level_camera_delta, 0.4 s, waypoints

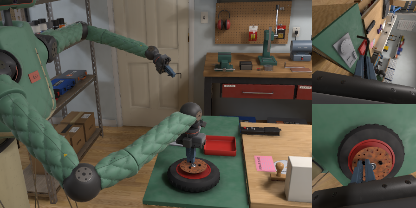R 118 728 1206, 1 100 0, 88 0 -48, 8. L 78 557 1872, 58 48 -66, 25 -87 -42, 4. Base. Camera 809, -1 37 93, 100 4 0

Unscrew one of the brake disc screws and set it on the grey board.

R500500500499407500492 L501500500500500500496 B499500500
